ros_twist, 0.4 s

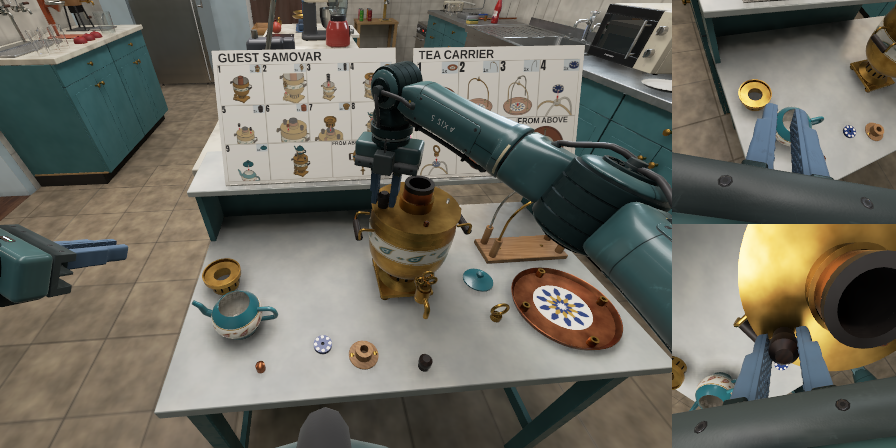R 606 -111 995, 0 -1 -100, -40 -92 1, 24. L 422 294 1048, 72 -38 -58, -46 -89 0, 14. Base. Camera 114 -3 1347, 76 -2 -64, -3 -100 0

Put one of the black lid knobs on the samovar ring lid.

right_twist: {linear: {x: 0.000, y: -0.001, z: 0.000}, angular: {x: -0.02, y: -0.04, z: -2.04}}
right_gripper: {position: 0.018}
left_twist: {linear: {x: 0.000, y: 0.000, z: 0.000}, angular: {x: 0.00, y: 0.00, z: 0.00}}
left_gripper: {position: 0.014}
cmd_vel: {linear: {x: 0.000, y: 0.000}, angular: {z: 0.000}}
